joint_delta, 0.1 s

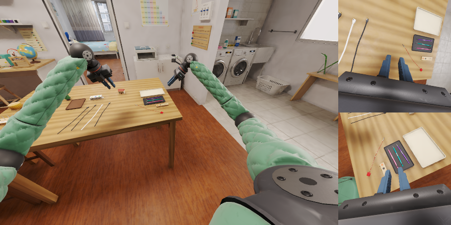R joints 51 48 -25 96 -90 89 -36, 847 -359 154, 26 62 -74, 93 -37 1, 19. L joints 70 22 -46 96 -114 101 47, 866 18 196, 27 -32 -91, -22 -94 26, 20. Torso joints 474. Camera 142 -38 487, 72 -33 -61, -41 -91 0

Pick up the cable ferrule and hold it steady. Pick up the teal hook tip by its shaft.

R521465469473484512469500 L547479415446532507664500
